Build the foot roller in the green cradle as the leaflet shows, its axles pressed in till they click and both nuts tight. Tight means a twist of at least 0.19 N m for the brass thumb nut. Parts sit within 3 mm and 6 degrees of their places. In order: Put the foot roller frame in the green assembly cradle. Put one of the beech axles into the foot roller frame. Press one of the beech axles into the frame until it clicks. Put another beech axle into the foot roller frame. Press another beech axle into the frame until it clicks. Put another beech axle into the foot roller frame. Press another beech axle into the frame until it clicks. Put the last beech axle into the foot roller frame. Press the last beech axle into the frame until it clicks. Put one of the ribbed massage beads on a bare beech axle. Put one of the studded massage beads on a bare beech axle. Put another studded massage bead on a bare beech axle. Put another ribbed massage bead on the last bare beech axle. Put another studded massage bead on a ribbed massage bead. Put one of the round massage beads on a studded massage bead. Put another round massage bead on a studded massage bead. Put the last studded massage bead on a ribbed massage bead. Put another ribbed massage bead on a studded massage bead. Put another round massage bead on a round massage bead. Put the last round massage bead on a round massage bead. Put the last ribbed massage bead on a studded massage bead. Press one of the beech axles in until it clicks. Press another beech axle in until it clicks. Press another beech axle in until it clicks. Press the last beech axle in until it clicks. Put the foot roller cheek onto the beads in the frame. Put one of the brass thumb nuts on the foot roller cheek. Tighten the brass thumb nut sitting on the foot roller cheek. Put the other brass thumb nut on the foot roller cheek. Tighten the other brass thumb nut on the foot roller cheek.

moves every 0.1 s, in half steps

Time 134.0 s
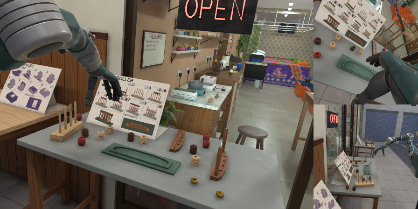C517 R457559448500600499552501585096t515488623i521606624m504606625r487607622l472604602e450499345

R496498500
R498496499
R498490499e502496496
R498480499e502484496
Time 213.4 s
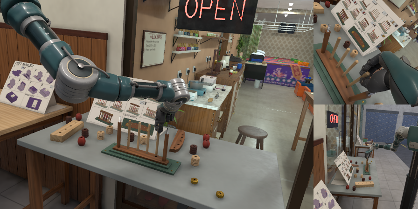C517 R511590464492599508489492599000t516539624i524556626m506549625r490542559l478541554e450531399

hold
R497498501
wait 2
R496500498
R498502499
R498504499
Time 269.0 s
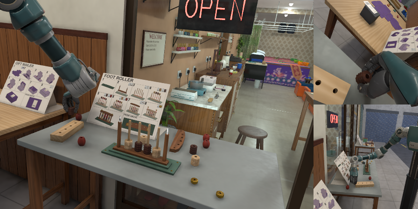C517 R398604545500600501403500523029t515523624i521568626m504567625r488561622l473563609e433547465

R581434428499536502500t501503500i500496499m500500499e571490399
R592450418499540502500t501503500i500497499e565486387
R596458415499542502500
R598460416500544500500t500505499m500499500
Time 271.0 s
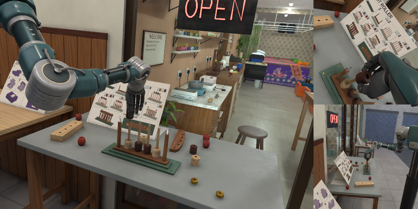C517 R480579477500600500489500599028t515524624i522568626m504566625r488561622l473563609e438534388

Rt501507499
Rt501506499m500498499
R496500503
hold
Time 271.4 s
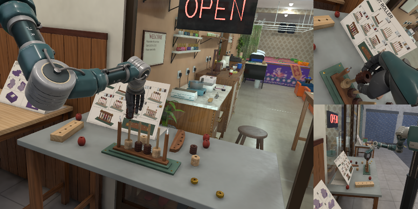C517 R480579477500600500489500599029t515524624i522568626m504566625r488561622l473563609e438534388

R495502506
hold
hold
hold
R501506503502500496500
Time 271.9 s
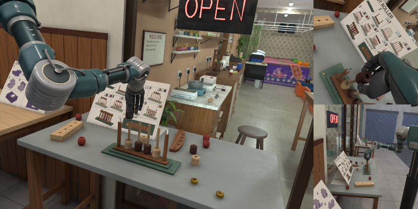C517 R480580477500600500489500599029t515524624i522568626m504566625r488561622l473563609e438534388

R504514506503500493500
R502518505
R498520504
R497530501
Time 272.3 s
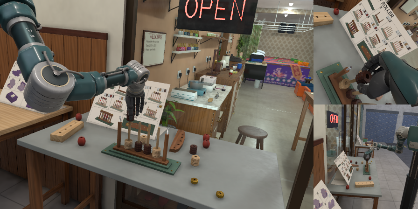C517 R481583478503600501489499599029t515524624i522568626m504566625r488561622l473563609e437536388

R497542501
R499548502
R499552502
R497556501
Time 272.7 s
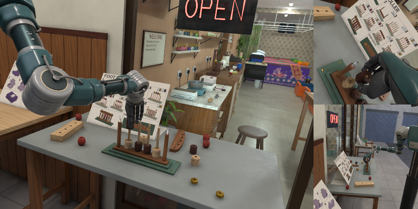C517 R481593478503600501489499599029t515524624i522568626m504566625r488561622l473563609e435539390

R497556501
R497550501
R500542500
R497526501
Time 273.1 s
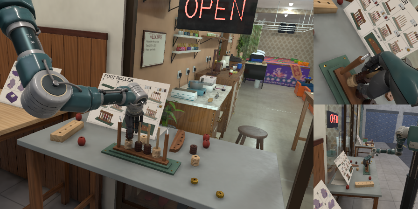C517 R481603478503600501489499599029t515524624i522568626m504566625r488561622l473563609e433542393

R497510501
hold
hold
hold
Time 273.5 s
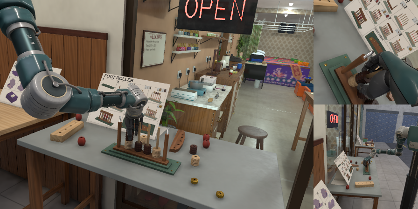C517 R481605478503600501489499599029t515524624i522568626m504566625r488561622l473563609e433542393

hold
R498498499
hold
R498498499
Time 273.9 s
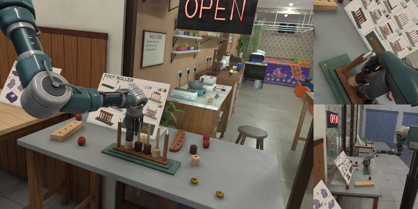C517 R481605478503600501489499599029t515524624i522568626m504566625r488561622l473563609e433542393

hold
hold
hold
Rt500503500i500497500m500499500
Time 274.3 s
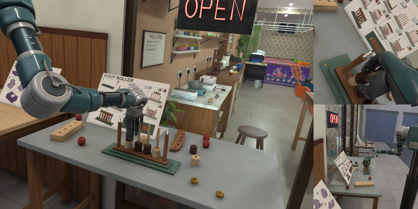C517 R481605478503600501489499599029t515524624i522568626m504566625r488561622l473563609e433542393

Rt500499500i500499500m500499500
Ri500501500m500501500r500501500l500501500
Rt500499500i500502500m500502500r500502500l500502500
Rt500498500i500503500m500503500r500503500l500503500
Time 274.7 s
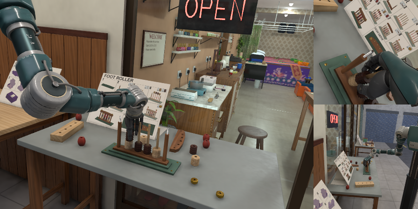C517 R481605478503600501489499599031t515522624i522569626m503567625r488562622l473564609e433542393

Rt500497500i500503500m500504500r500504500l500504500
Rt500492500i500509500m500510500r500511500l500511500
Rt500488500i500513499m500514500r500518500l500516500
Rt500489500i499512499m500514500l500516500
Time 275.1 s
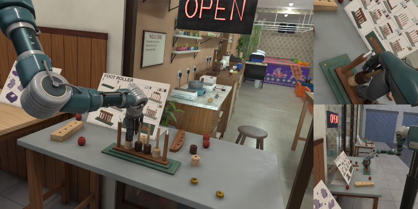C517 R481605478503600501489499599048t515515625i522578626m503577625r487573622l472575610e433542393

Rr500513500l501510500
hold
Rl500503500
Rl499503500
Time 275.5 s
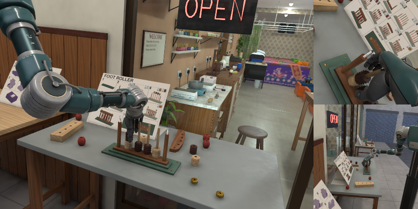C517 R481605478503600501489499599063t515508624i521585625m503585625r487586622l473586610e433542393

Rm501500500
Rt500501500
hold
R497486501
R497462501
R497434501
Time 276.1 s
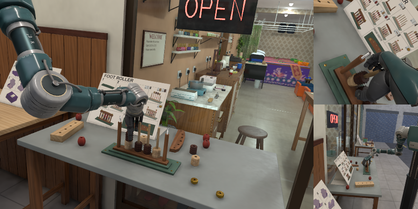C517 R481603478503600501489499599062t515508624i521585625m504585625r487586622l472588610e434541392

R495412502
R496398500
R495394502e524472487
R478418505500498500500
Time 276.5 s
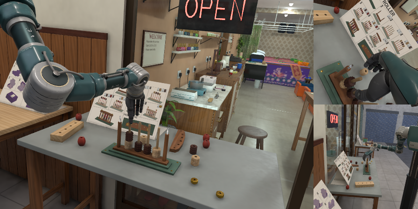C517 R481582478504600501489499599062t515508624i521585625m504585625r487586622l472588610e437535388

R448464511499494502500
R421512513499490502500
R405546519499486502500
R397564520499486502500
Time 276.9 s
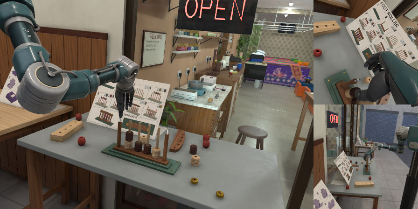C517 R467581480503600501483499599062t515508624i521585625m504585625r487586622l472588610e434536386

R395570521499486502500
R396570519499484502500
R395570521499484502500e470522508
R397568520499486502500e501502503
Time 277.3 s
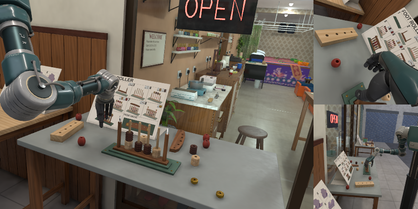C517 R449594484501600501473500596062t515508624i521585625m504585625r487586622l472588610e425542387

R399564521499486502500e530486503
R418558514499488502500e531488508
R445548509499492502500e521496512
R469532505e513498511
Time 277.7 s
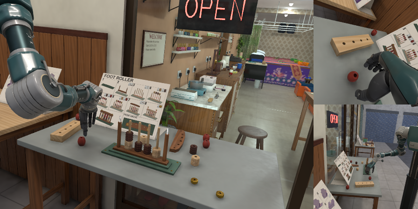C517 R430606487500600500465500594062t515508624i521585625m504585625r487586622l472588610e430540388

hold
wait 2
R498500499
hold
R498502499
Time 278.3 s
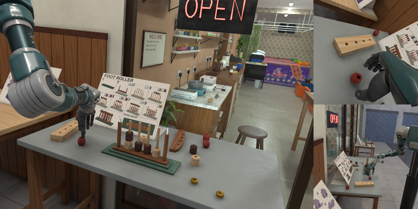C517 R428609488500600500464500593062t515508624i521585625m504585625r487586622l472588610e430540388

hold
hold
hold
R494524504t500505500i500494500m500495500r500495500l500497500
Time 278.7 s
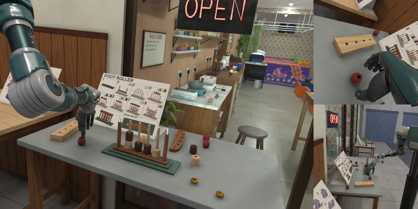C517 R428610488500600500464500593062t515508624i521585625m504585625r487586622l472588610e430540388

R492548507t500511500i500488500m500489500r500489500l500491500
R493556505t500512500i500488500m500488500r500488500l500490499
R496546503t500511500i500488500m500488500r500488500l500491499
R498528499t500509500i500496500m500495500r500494500l500490500
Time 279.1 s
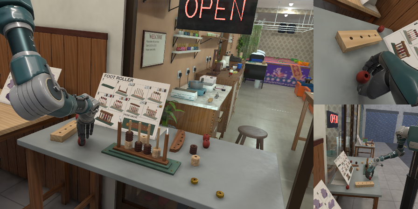C517 R427620489500600500464500593035t515521625i521570625m504571625r487572622l472576609e429543391

Rt500503500i500496500m500495500r500494500l500495500
R497500501t500499500i500497500l500496500
Rt501502499i500498500m500499500r500495500l500496500
Rt501508498i500497499m500500499
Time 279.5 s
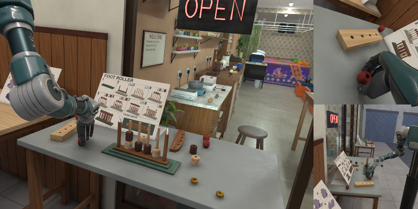C517 R427621488500600500464500593032t515522625i521569625m504568625r487567622l472570609e429543392

R500496500t501506499i500499500m500501500
R504476502t500505499i500497499m500499500r500498500l500497500
R513454506i500496499m500498500
R544442519500504500500i500495499e530486508
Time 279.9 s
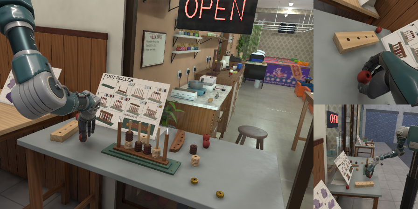C517 R429615489500600500464500593030t515524624i521569625m504569625r488564622l472566609e430542391

R577442530500508500500t500505499e542486523
R598444540500510500500t500507499
R604444543500512500500i500495499m500498499
R604444543500512500500t501508498
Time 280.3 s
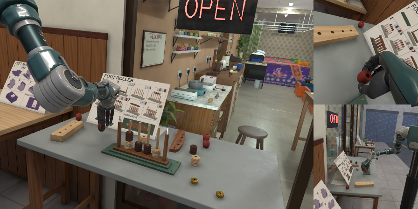C517 R450603497500600500472500596029t515525624i521569625m504569625r488564622l472565609e440538396

R601444539500512500500t501508498i500494499m500497499r500499500
R603442536500510500500
R605440526501510498500t501509499
R603440503501512498500
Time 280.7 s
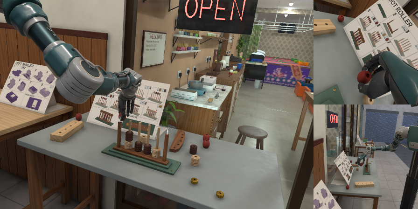C517 R470593503500600500478500598029t515525624i521569625m504568625r488563622l472565609e451533404

R595440472500512500500t501510498i499493498
R576446434500510500500
R556454407501510498500t501511497i499492498m500496499r500499500l501499500e480490448
R538464392499508497500t502512497m500495499e461506442
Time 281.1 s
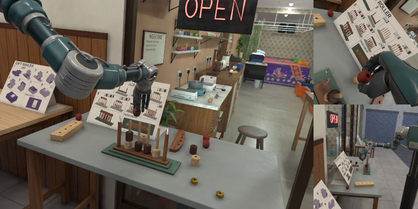C517 R487581489500600501487499599028t515525624i521569625m504568625r488563622l472565609e452528398

R529472394498506499500e457514451
R520488421498504499500e463520471
R512502452m500496499e477516489
R502506481
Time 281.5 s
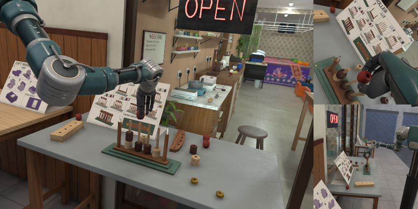C517 R491579474500600500489500599028t516525624i521569625m504568625r488562622l473565609e443531390

hold
R497500501
hold
R496502500t500512498
R494510499501500498500
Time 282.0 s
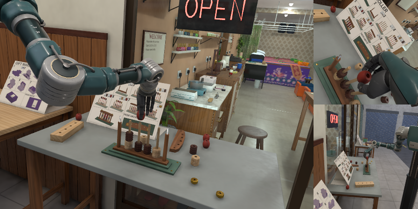C517 R491579474500600500489500599028t516525624i521569625m504568625r488562622l473565609e443531390

R492520498502500496500
R494528499
R495534502t500510498
R497546501t500509498i500493499
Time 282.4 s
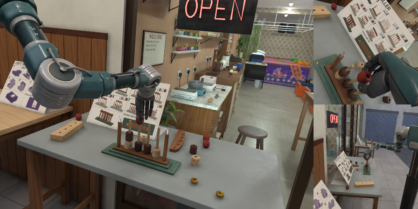C517 R491584473502600501489499599028t515525624i521569625m504568625r488562622l473565609e441533390

R499558502t500508498i500494499m500497499
R499564502
R499562502501502498500t501507498i500495499
R498558499
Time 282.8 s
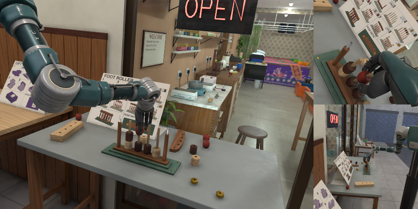C517 R491596474501600501489499599029t514524624i521568625m504568625r488562622l473565609e439538393

R498550499
R497532501t501510498i499494499
Rt501512498i499492498m501496499
Rt501513497
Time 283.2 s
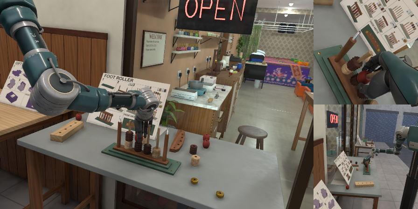C517 R491605474502600501490499599028t515525624i521568625m504568625r488562622l473565609e437540395

Rt501512498
Rt501511498m500496499
Rt501510498i500493499
Rt501509498i500494499
